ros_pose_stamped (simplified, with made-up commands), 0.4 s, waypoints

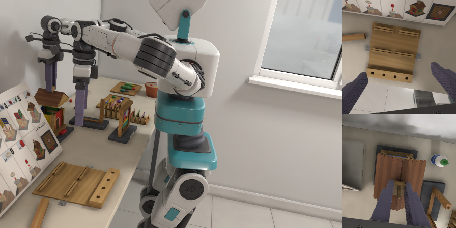R 580 -43 207, -1 -1 -100, -16 -99 1, 21. L 380 291 254, 0 1 -100, 14 -99 -1, 128. Base. Camera 174 1256 675, -8 -93 -37, -99 2 15
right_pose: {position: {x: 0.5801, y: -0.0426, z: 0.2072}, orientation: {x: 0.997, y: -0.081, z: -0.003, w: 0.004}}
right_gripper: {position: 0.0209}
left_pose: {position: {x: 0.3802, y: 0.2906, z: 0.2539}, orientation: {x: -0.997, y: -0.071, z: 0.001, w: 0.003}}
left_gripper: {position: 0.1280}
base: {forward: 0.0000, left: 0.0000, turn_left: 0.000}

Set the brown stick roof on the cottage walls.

right_pose: {position: {x: 0.5840, y: -0.0300, z: 0.1830}, orientation: {x: 0.997, y: -0.080, z: 0.001, w: 0.002}}
right_gripper: {position: 0.0000}
left_pose: {position: {x: 0.3801, y: 0.2903, z: 0.2542}, orientation: {x: -0.997, y: -0.071, z: 0.001, w: 0.003}}
base: {forward: -0.0005, left: 0.0000, turn_left: 0.000}
